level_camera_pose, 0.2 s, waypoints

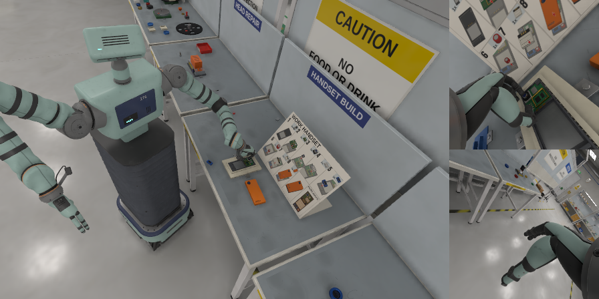R -437 833 378, 0 100 0, 74 0 -68, 81, tips 13 -10 103, 18 89 104, 3 90 105. L 200 1016 829, 1 100 0, -91 1 -42, 14, tips 14 -20 91, 15 -57 91, 5 -36 62. Base. Camera 1041, 6 75 66, 100 -8 0
R391708344500600500574500432081t500500500i500500500m500500500 L550754457501600500409501458014t500500500i500500500m500500500 B500500500

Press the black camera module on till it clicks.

L552749462500600500409501458024t500504500i498487504 B499500500
